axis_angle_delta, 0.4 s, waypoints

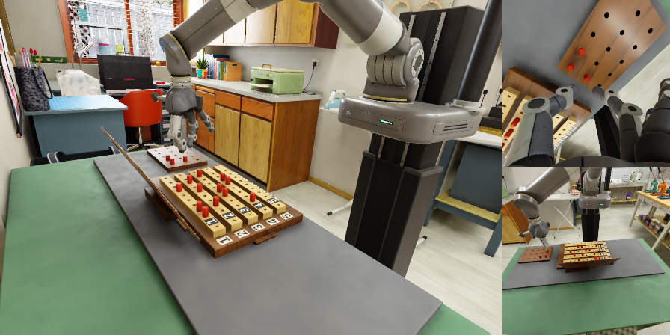R 575 -296 97, -6 -4 -100, -73 -68 7, 21, tips 0 -23 176, 30 124 157, 0 21 178, -30 125 157. Camera 817 528 362, -47 -80 -37, -87 49 6

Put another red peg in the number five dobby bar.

position: 0.2 -0.8 -3.6; rotation: -0.68 -0.73 0.02 0.6; gripper: 2.2; thumb: 0.0 0.0 0.0; index: 0.0 0.0 0.0; middle: 0.0 0.0 0.0; ring: 0.0 -0.1 0.1
